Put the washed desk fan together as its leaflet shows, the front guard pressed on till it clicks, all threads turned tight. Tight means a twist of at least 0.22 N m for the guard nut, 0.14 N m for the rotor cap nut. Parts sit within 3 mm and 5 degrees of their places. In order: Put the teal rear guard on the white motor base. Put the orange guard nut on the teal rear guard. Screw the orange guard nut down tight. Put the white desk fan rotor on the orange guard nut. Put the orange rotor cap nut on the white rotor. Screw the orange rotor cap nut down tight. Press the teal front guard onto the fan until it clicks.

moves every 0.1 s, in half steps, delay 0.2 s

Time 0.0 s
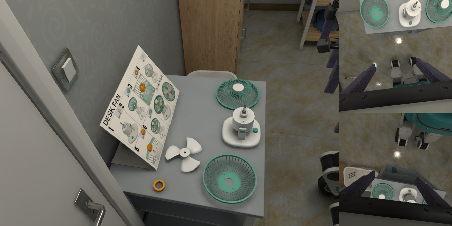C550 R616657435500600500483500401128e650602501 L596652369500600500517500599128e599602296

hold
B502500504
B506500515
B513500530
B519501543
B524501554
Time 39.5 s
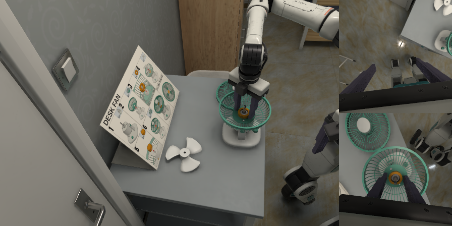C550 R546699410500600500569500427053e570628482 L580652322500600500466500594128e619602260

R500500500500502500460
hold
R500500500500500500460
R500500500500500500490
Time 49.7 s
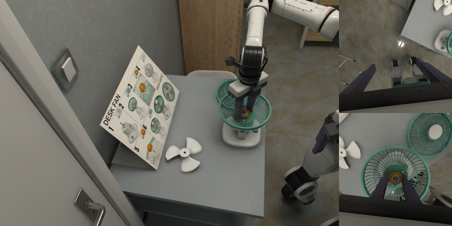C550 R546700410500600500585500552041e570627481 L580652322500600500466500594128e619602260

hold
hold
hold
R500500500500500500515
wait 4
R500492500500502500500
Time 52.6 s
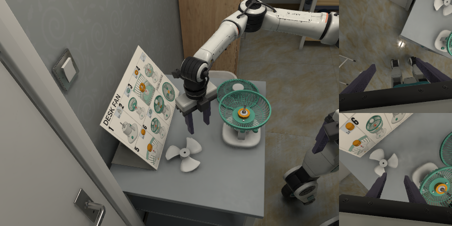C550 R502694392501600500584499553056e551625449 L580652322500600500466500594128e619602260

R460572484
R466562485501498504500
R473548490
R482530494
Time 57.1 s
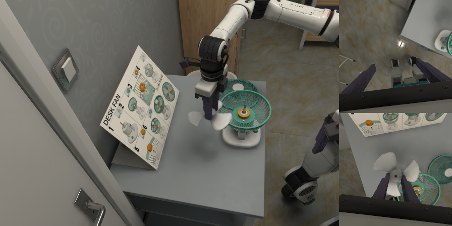C550 R517680398499600500550501587036e556619460 L580652322500600500466500594128e619602260

R565506525500484498500e528502543
R560506524502486498500
R558504522502486498500
R556504523500486498500
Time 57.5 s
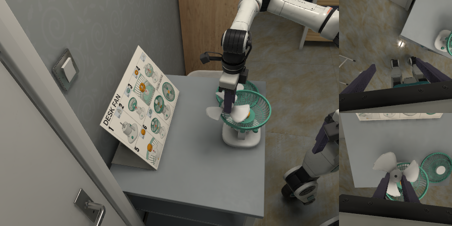C550 R533680404499600500537500593036e563620472 L580652322500600500466500594128e619602260

R554504521500488500500
R543504517500490500500
R531502512500492498500
R516502507
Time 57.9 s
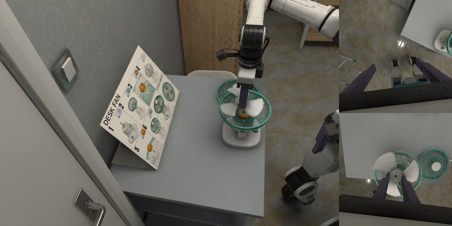C550 R545681409499600500528500596036e568622479 L580652322500600500466500594128e619602260

R505502503
hold
hold
hold
R500502500502502500500
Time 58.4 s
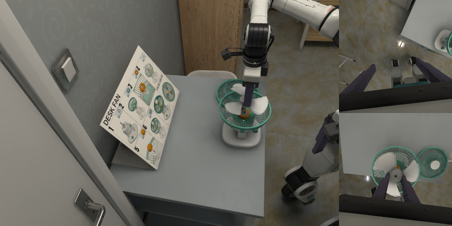C550 R548682410500600500526500597036e571623481 L580652322500600500466500594128e619602260

R500504498502504500500
R500506498500504500500
R500508500500504500500
R500510500
R500510500
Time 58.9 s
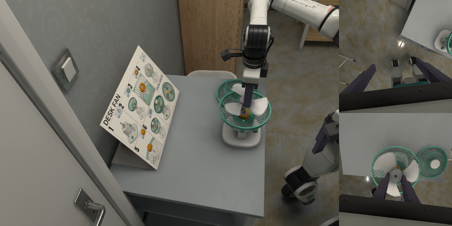C550 R548682410500600500528500596036e570623481 L580652322500600500466500594128e619602260

R500510500
R500510500
R500510500
R500510500
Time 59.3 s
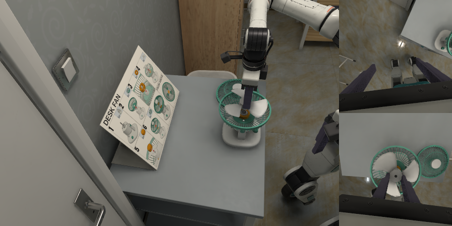C550 R548685410500600501529499596036e570623481 L580652322500600500466500594128e619602260

R500510500
R500510500
R500510500
R500510500
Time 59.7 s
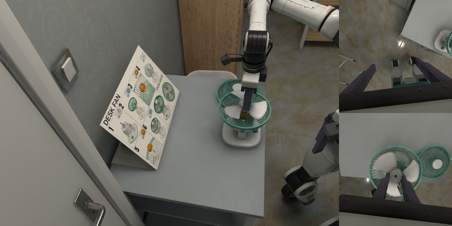C550 R548687410500600501529499596036e570624481 L580652322500600500466500594128e619602260

R500510500
R500510500
R500510500
R500510500
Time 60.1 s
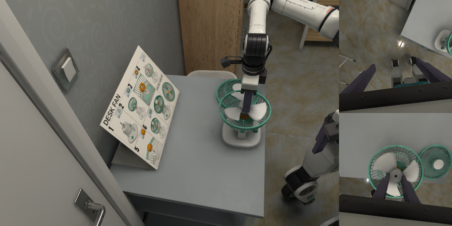C550 R548689410500600501529499596036e570625481 L580652322500600500466500594128e619602260

R500510500
R500510500
R500508500
R500506500
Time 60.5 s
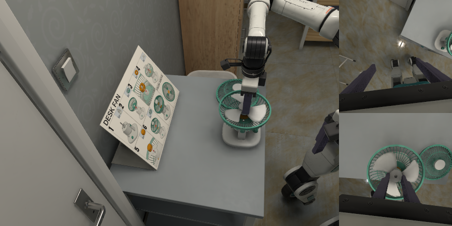C550 R548692410500600501529499596036e570626481 L580652322500600500466500594128e619602260

hold
hold
R500502500500500500518
hold
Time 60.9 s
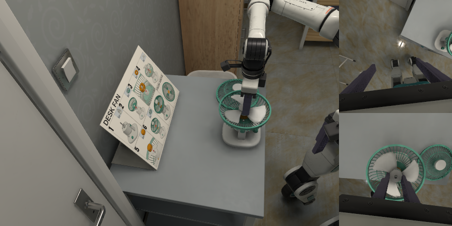C550 R548693410500600501529499596036e570626481 L580652322500600500466500594128e619602260

hold
hold
R500490500
R498474502
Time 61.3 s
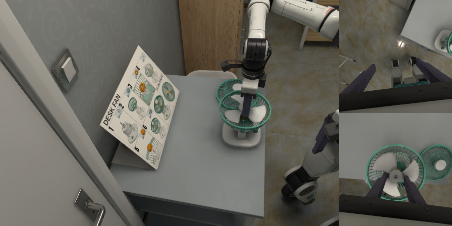C550 R548693410500600501529499596054e570626481 L580652322500600500466500594128e619602260

R490464510501500504493e507484505
R479460525501500506500
R462466543504500507500
R444482563505498511500
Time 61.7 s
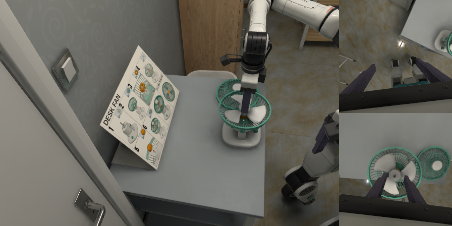C550 R546687412498600501529500596054e571624482 L580652322500600500466500594128e619602260

R432494574505498513500
R430500581505500513500
R430500581505500515500
R429500579503498516500
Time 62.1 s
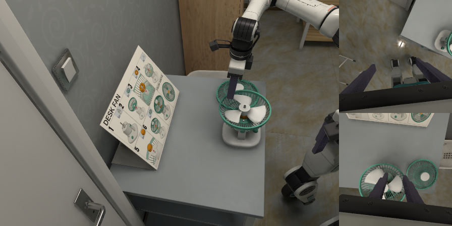C550 R534684426490599503528499596047e577625487 L580652322500600500466500594128e619602260

R429498579503498516500
R430498581505498515500
R430500581505500515500
R427500579505500515500
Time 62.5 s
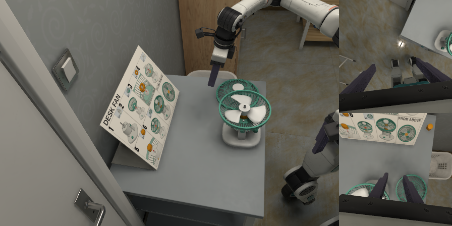C550 R518683444479598506527500596047e583628492 L580652322500600500466500594128e619602260

R429498579505498515500
R429498579503498516500
R429498579503498516500
R429498579505498515500
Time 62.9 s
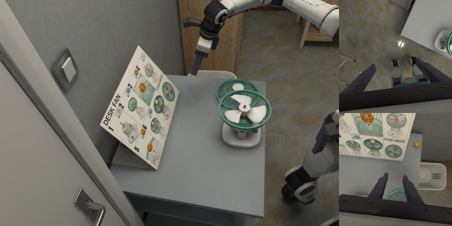C550 R502683462470595509526500597047e586630494 L580652322500600500466500594128e619602260

R427498577505500515500
R427496577503500516500e490494494 Le500502500
R430500575503498516500e488492492
R434502572504498518500
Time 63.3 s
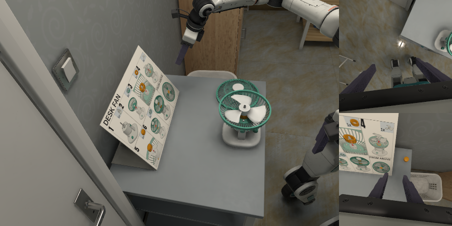C550 R487683479460591511525500597047e586630494 L580652322500600500466500594128e619602260

R445516559503498516500
R460532540503500514500
R473548524503500512500
R481558514503498512500
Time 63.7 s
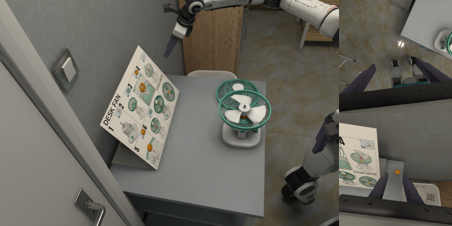C550 R474686494450586512524500597047e583630492 L580652322500600500466500594128e619602260

R486564509503498512500
R490564508502500510500
R490564508502500510500
R490564508502500510500
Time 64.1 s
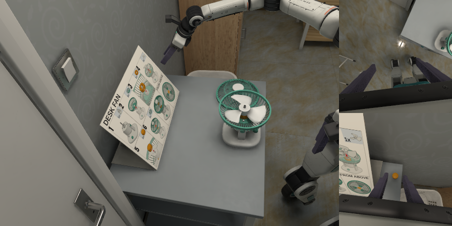C550 R470699498444582513523500597047e582632492 L580652322500600500466500594128e619602260

R490562510502498510500
R490562510502498510500
R490554508502500508500
R492542508501500506500
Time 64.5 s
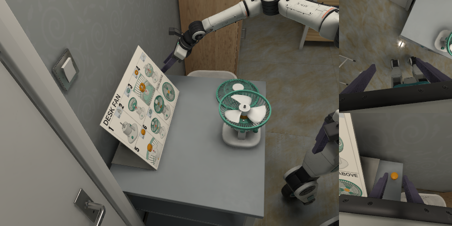C550 R468713500438577514522500597047e581636491 L580652322500600500466500594128e619602260

R495526505501500504500
R500510502
R500502498
hold
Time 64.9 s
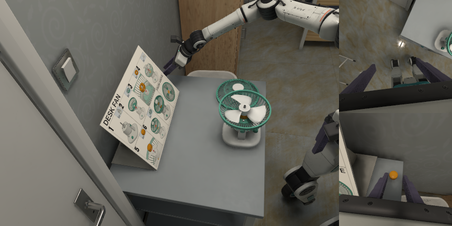C550 R466721501435575515523500597047e578639489 L580652322500600500466500594128e619602260

R500500500
R498502500
R491506498
R485514495e482502483
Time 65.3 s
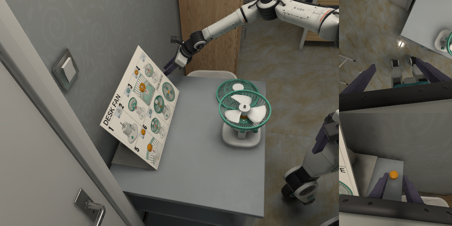C550 R466721501435575515523500597047e578639489 L580652322500600500466500594128e619602260

R481520498e474504477
R478518501e472514475
R482520504
R486518503
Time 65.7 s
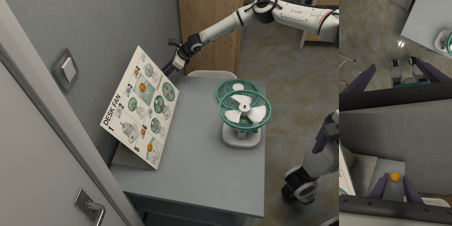C550 R463724501435575515523500597047e574640485 L580652322500600500466500594128e619602260

R488514503
R492510502
hold
hold
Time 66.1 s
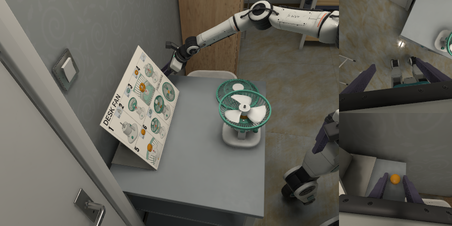C550 R460728501435575515523500597047e570644481 L580652322500600500466500594128e619602260

R500500502500500500460
R500500502500500500460
R500500500500500500460
R500500500500500500464
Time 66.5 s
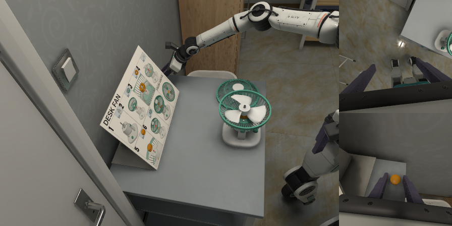C550 R459728501435575515523500597046e570644480 L580652322500600500466500594128e619602260

hold
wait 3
R510486498500498500500
R521472493500496500500
R535454482500490500500
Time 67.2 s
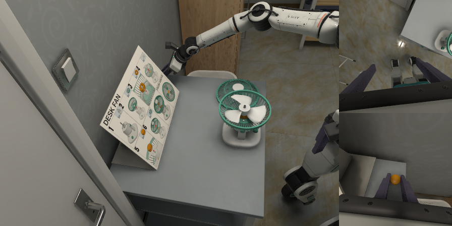C550 R459728501435575515523500597030e570645480 L580652322500600500466500594128e619602260

R543442472500482500500
R548432465500472500500
R550424458498464500500
R551422454498460498500
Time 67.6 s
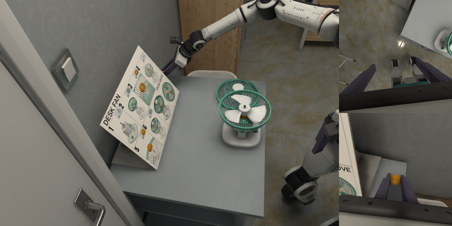C550 R466719498434574511515499599030e579638490 L580652322500600500466500594128e619602260

R551422452500460498500
R551422452500460500500
R553422454498460500500
R553426454498460498500
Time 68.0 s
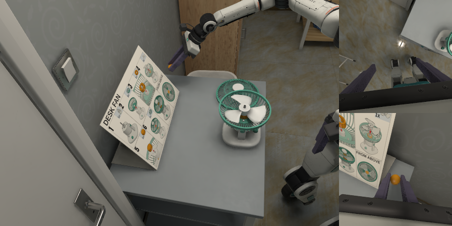C550 R478702489434575492487499599030e595634499 L580652322500600500466500594128e619602260

R554430449498458498500
R559446442500458500500e530508506
R564464435500460500500e530512506
R566482426498460498500e526512505
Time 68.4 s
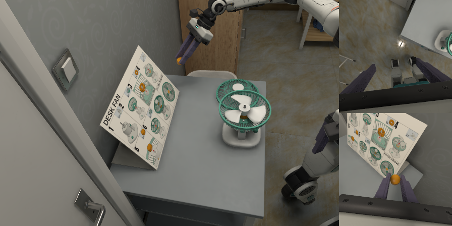C550 R490686479439574473459500591030e606634502 L580652322500600500466500594128e619602260

R570494419498458498500
R572500417500458498500
R572500419500460498500
R573500421498460498500
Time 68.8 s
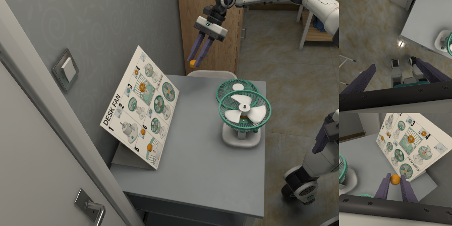C550 R504681463450575456434499575030e612636504 L580652322500600500466500594128e619602260

R571500423498460500500
R564500427500464500500
R554500431500468498500e491506498
R547502434498470498500
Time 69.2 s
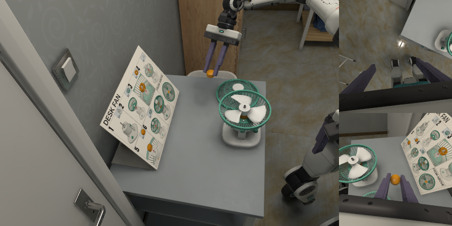C550 R520681446465575443415499552030e616637504 L580652322500600500466500594128e619602260

R540502440498472500500
R539504442500474500500
R537504443500474498500
R537502445500474498500
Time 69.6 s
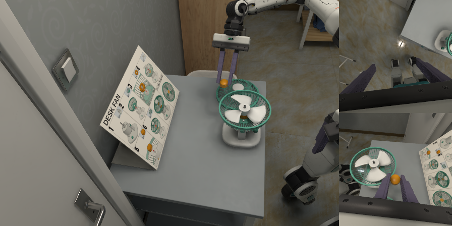C550 R531682431479574437405500531030e614637504 L580652322500600500466500594128e619602260

R537502445500474500500
R537502445500476500500
R536504447500478500500
R527502457500482500500
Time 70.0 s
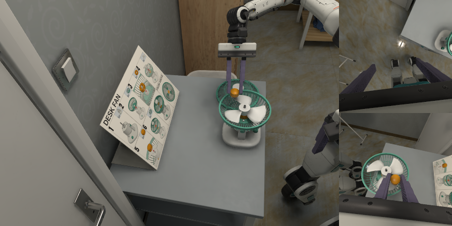C550 R539682419492575434401500512030e608635503 L580652322500600500466500594128e619602260

R520500471498486500500
R511500485498492500500
hold
hold
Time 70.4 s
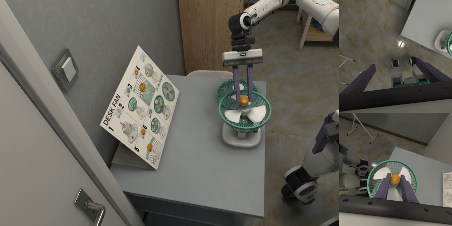C550 R546683409502575434400500498030e603634501 L580652322500600500466500594128e619602260

hold
R500502500
R500504500
R502508500
R502510500
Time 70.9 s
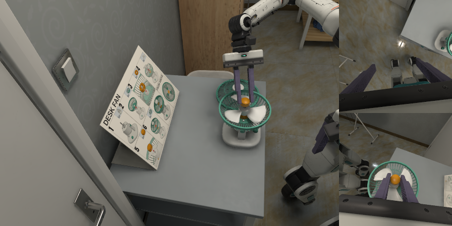C550 R546683409502574433400500496030e603634501 L580652322500600500466500594128e619602260

R500512500
R500512500
R500510500
R500510500
